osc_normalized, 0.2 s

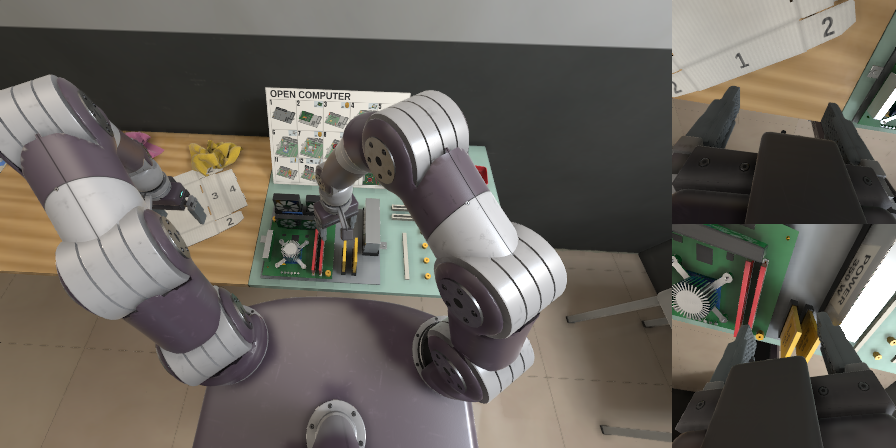R 367 22 130, 0 -1 -100, 48 -87 1, 70. L 369 426 152, 1 0 -100, 0 -100 0, 94. Base. Camera 8 6 808, 48 2 -88, 5 -100 0

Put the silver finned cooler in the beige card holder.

[-0.075, 0.267, -0.027, -0.003, 0.000, -0.282, -0.50, 0.000, 0.000, 0.000, 0.000, 0.000, 0.000, -1.00, 0.000, 0.000, 0.000]
